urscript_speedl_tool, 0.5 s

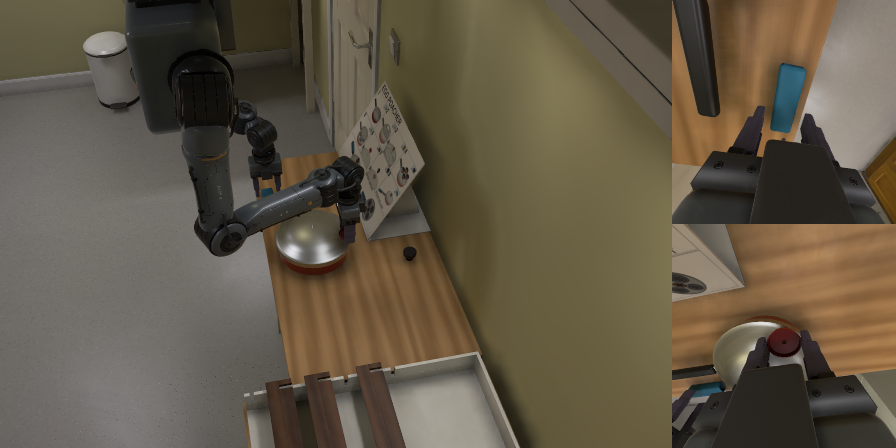R 19 1313 1315, 1 100 0, 21 0 -98, 47. L -222 1379 1564, 0 100 0, -98 0 -20, 53. Base. Camera 1428, -1 70 72, 100 1 0

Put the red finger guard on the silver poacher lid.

speedl(in_tool([-0.151, -0.100, -0.036, 0.00, 0.00, 0.00]), a=5) # right
rq_move(155) # right
speedl(in_tool([0.000, 0.000, 0.000, 0.00, 0.00, 0.00]), a=5) # left
rq_move(110) # left
set_base([0.000, 0.000, 0.000])
